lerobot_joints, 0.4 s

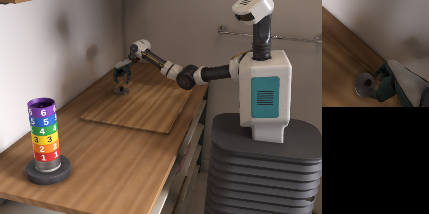R joints 67 24 54 23 -78 -14, 694 -450 870, 0 0 -100, 100 -1 0, 24, tips 15 20 125, 15 74 125, 6 44 75, -10 40 66, -21 39 59. Torso joints 227. Base. Camera 184 1258 1543, 15 -90 -42, -98 -19 4
{"j1.pos": 67.2, "j2.pos": 24.3, "j3.pos": 53.5, "j4.pos": 22.7, "j5.pos": -77.9, "j6.pos": -14.0, "grip.pos": 25, "thumb_x.pos": 15.1, "thumb_y.pos": 19.6, "thumb_z.pos": 124.5, "index_x.pos": 15.2, "index_y.pos": 74.1, "index_z.pos": 125.3, "middle_x.pos": 6.3, "middle_y.pos": 43.6, "middle_z.pos": 74.6, "ring_x.pos": -9.9, "ring_y.pos": 40.5, "ring_z.pos": 65.7, "little_x.pos": -21.2, "little_y.pos": 38.7, "little_z.pos": 59.3, "t1.pos": 226.6, "forward.pos": 0.0, "left.pos": 0.0, "turn_left.pos": 0.0}

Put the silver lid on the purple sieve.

{"j1.pos": 65.4, "j2.pos": 23.6, "j3.pos": 51.2, "j4.pos": 22.8, "j5.pos": -73.8, "j6.pos": -14.6, "grip.pos": 20, "thumb_x.pos": 15.1, "thumb_y.pos": 24.6, "thumb_z.pos": 124.5, "index_x.pos": 15.2, "index_y.pos": 69.1, "index_z.pos": 125.3, "middle_x.pos": 6.3, "middle_y.pos": 43.7, "middle_z.pos": 74.8, "ring_x.pos": -9.9, "ring_y.pos": 40.4, "ring_z.pos": 65.8, "little_x.pos": -21.0, "little_y.pos": 38.7, "little_z.pos": 59.4, "t1.pos": 226.6, "forward.pos": -0.1, "left.pos": 0.1, "turn_left.pos": 0.0}
